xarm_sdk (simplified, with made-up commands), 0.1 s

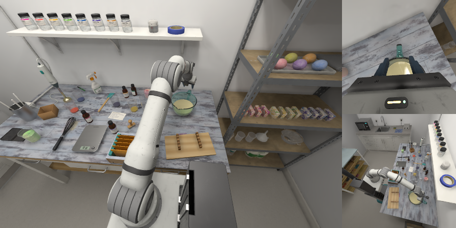R -116 -764 192, -14 -45 -88, -95 31 -1, 56. Base. Head -84 47. Camera -68 71 757, 7 -68 -73, -99 -11 0
arm.set_servo_cartesian([-115.9, -763.9, 191.9, -179.3, -28.1, -108.3])
arm.set_gripper_position(435)
base.move(0.0, 0.0, 0.0)
head.move(-84.0, 47.0)

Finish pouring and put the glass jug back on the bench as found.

arm.set_servo_cartesian([-106.3, -734.3, 224.5, -179.3, -27.8, -108.3])
base.move(-0.2, 0.0, 0.0)
